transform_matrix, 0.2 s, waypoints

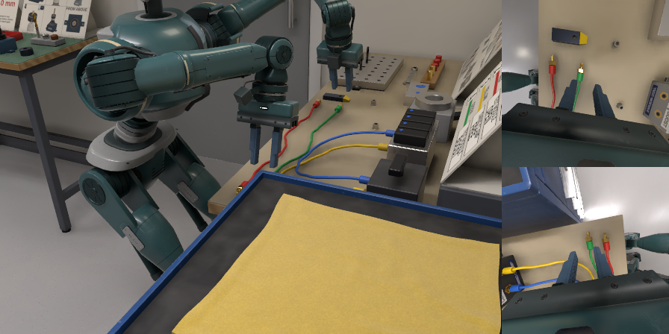R 426 -232 84, 1 -25 -97, -100 -4 0, 31. L 442 239 84, 4 26 -97, 99 -10 1, 31. Base. Camera 798 -1014 547, -40 78 -48, 90 44 -4
right matrix: 0.039 -0.999 0.007 0.426 -0.966 -0.040 -0.254 -0.232 0.254 0.003 -0.967 0.084; gripper: 0.031
left matrix: 0.098 0.995 0.037 0.442 0.961 -0.104 0.257 0.239 0.259 0.010 -0.966 0.084; gripper: 0.031
base: 0.000 0.000 0.000

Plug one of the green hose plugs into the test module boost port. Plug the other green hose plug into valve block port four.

right matrix: -0.028 -1.000 -0.011 0.417 -0.967 0.030 -0.254 -0.234 0.254 0.003 -0.967 0.077
left matrix: 0.033 0.999 0.012 0.434 0.964 -0.035 0.263 0.247 0.264 0.003 -0.965 0.077
